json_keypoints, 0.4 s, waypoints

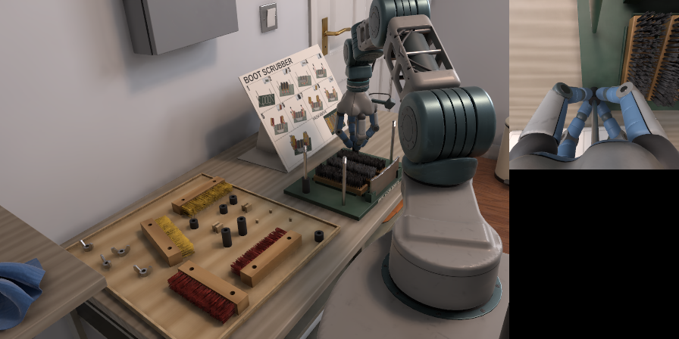R 450 -527 54, 0 1 -100, 74 67 1, 14, tips 0 -17 157, 18 0 157, 0 16 157, -15 0 157. Base. Camera -45 499 584, 58 -67 -47, -78 -62 -8
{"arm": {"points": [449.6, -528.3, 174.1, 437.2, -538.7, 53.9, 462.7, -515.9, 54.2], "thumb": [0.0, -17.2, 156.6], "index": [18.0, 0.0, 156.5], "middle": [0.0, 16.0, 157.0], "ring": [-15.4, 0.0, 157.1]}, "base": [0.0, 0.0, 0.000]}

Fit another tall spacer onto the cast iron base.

{"arm": {"points": [449.6, -528.3, 172.9, 430.9, -544.3, 52.8, 469.0, -510.1, 53.1], "thumb": [0.0, -27.0, 156.9], "index": [27.0, 0.0, 157.0], "middle": [0.0, 27.0, 157.4], "ring": [-27.2, 0.0, 157.5]}}
